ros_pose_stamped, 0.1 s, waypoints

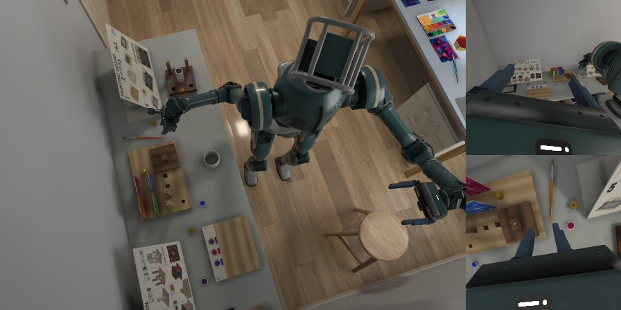R -57 -606 171, 1 -40 -92, -100 -6 1, 36. L 503 140 578, -9 -99 -7, -97 11 -24, 110. Base. Camera 561 -428 1571, -29 8 -95, 18 98 3
right_pose: {position: {x: -0.0566, y: -0.6059, z: 0.1708}, orientation: {x: 0.712, y: -0.672, z: 0.146, w: 0.145}}
right_gripper: {position: 0.0364}
left_pose: {position: {x: 0.5030, y: 0.1399, z: 0.5777}, orientation: {x: 0.423, y: -0.596, z: 0.516, w: 0.446}}
left_gripper: {position: 0.1100}
base: {forward: 0.0000, left: 0.0000, turn_left: 0.000}

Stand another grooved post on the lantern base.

right_pose: {position: {x: 0.0049, y: -0.6134, z: 0.1718}, orientation: {x: 0.701, y: -0.682, z: 0.148, w: 0.146}}
left_pose: {position: {x: 0.5029, y: 0.1397, z: 0.5775}, orientation: {x: 0.423, y: -0.596, z: 0.516, w: 0.446}}
base: {forward: 0.0000, left: 0.0001, turn_left: 0.000}
